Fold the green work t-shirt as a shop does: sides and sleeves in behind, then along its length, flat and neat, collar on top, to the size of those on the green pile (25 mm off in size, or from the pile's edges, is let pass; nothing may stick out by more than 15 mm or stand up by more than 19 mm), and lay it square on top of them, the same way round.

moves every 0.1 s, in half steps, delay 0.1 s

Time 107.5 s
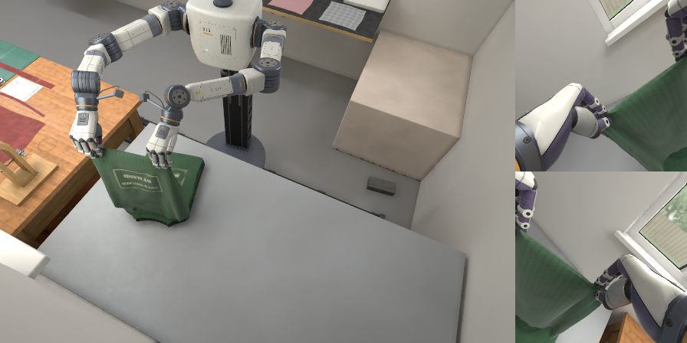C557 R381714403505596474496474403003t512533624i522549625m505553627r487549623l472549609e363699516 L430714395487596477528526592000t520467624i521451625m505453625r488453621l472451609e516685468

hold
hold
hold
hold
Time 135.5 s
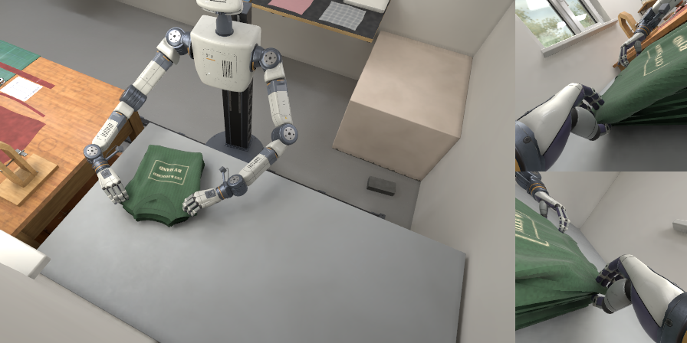C557 R370807413535582455550443435023t515525624i521563626m504562625r488562622l472590609e366772524 L443811403443579477573562529036t515473625i521420626m504423626r488438621l472437609e542780480

Ri500493500m500495500r500495500 Lt500495500r500505500l501506500
Ri500492499m500494499r500495500 Lt500495500r500505500l500506500
Ri500491499m500494499r500495500 Lt500495500r500505500l500505500
Ri500491499m500494500r500495500 Lt500495500r500505500l500506500
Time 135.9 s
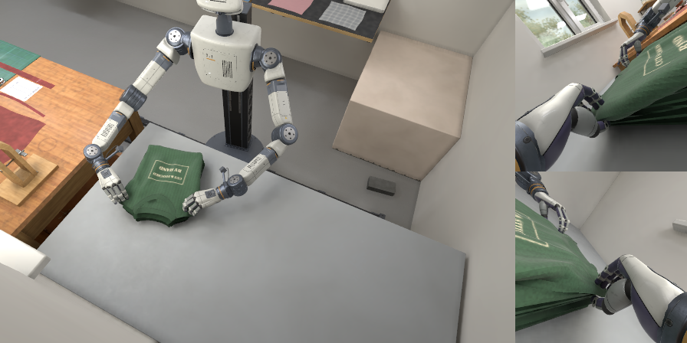C557 R370807413535582455550443435020t515522624i521558627m504557625r488556622l472590609e366772524 L443811403443579477573562529031t515467625i521420626m504422626r488444622l472444609e542780480

Rm500495500r500495500 Lt500494500r500505500l500506500
Ri500497498m500494499r500495500 Lt500494500r500505500l500506500
Rm500493499r500495500 Lt499494499r500506500
Rm500493499r500495500 Lt499493499
